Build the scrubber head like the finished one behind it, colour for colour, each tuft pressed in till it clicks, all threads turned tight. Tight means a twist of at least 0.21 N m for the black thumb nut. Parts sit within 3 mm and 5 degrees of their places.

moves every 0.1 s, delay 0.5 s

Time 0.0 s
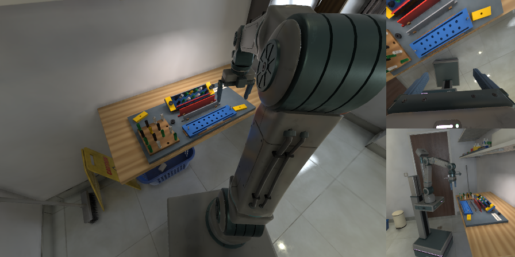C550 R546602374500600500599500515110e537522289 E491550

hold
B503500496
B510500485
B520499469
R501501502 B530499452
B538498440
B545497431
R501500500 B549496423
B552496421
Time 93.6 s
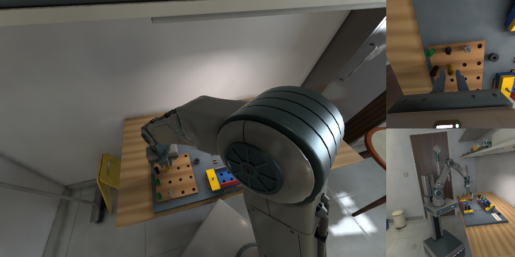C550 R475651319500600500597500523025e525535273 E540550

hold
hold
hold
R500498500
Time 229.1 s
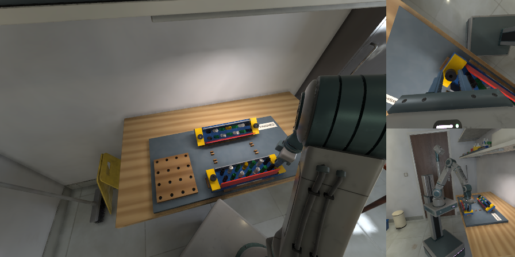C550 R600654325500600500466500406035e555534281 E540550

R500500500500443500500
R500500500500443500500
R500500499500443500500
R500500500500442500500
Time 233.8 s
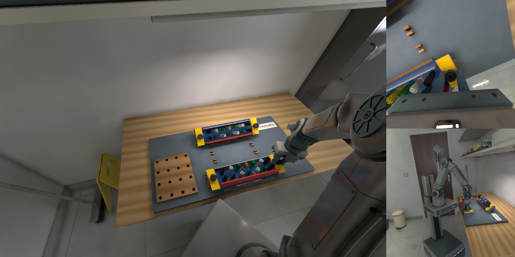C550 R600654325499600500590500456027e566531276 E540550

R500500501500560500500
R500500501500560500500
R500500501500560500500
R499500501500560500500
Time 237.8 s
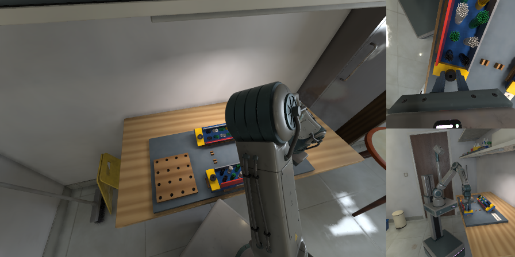C550 R600654325501600500447500585025e531548296 E540550

hold
R500500500
hold
hold
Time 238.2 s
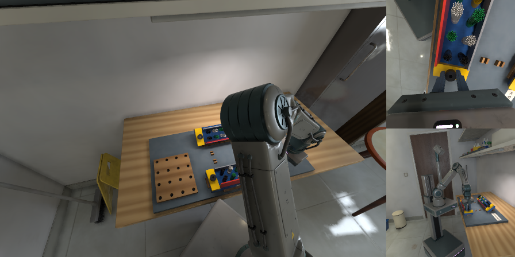C550 R601654325501600500449500586025e532548296 E540550

hold
R500500500500500500513
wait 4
R499497500
R498493500500501501500e494502500
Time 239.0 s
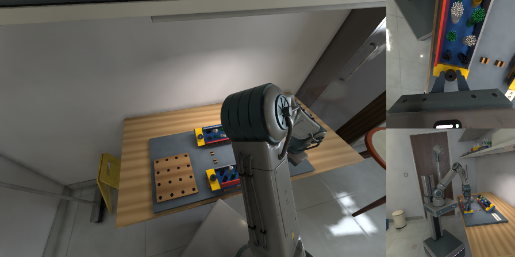C550 R601654325501600500449500586038e531548296 E540550

R498485500e489503499
R499477499500500501507e485503498
R500469497500492500500e490495490
R501466494499482500500
R502466492499471500500
R503469489500464500500
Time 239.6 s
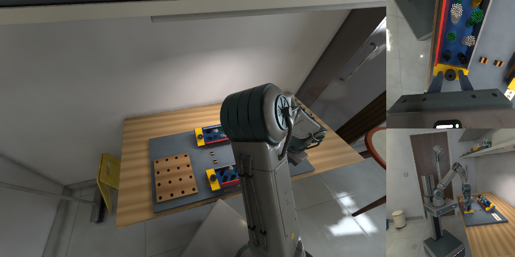C550 R600653325501600500449500586038e529549296 E540550

R503474489500463500500
R502479490500466501500
R502485494499476501500
R501490496500488500500
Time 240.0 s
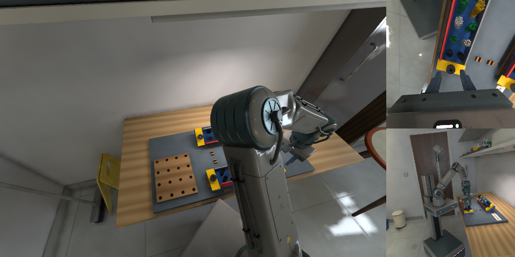C550 R600641324500600500436500577045e528544289 E540550

hold
R500498499500500500500
hold
hold
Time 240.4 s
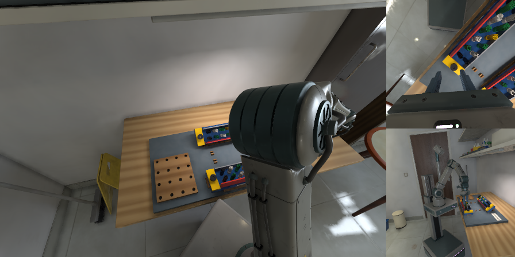C550 R601630320500600500408500538045e533535278 E540550

hold
hold
hold
hold
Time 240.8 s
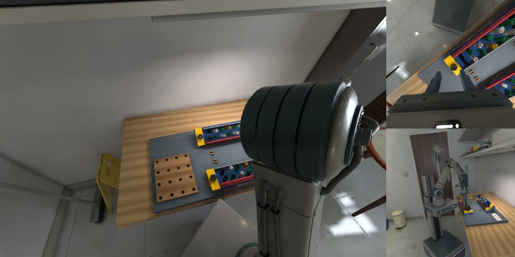C550 R601629319500600500406500533045e533534277 E540550

hold
hold
hold
hold
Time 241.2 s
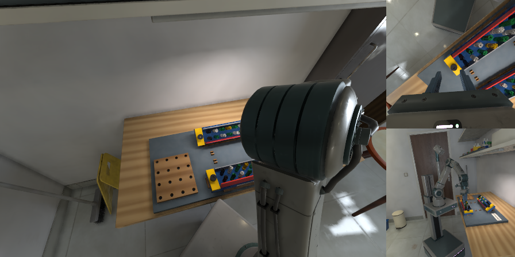C550 R601629319500600500406500533045e533534277 E540550

hold
hold
hold
hold
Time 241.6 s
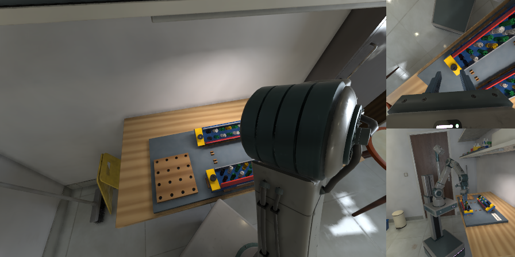C550 R601629319500600500406500533045e533534277 E540550

done
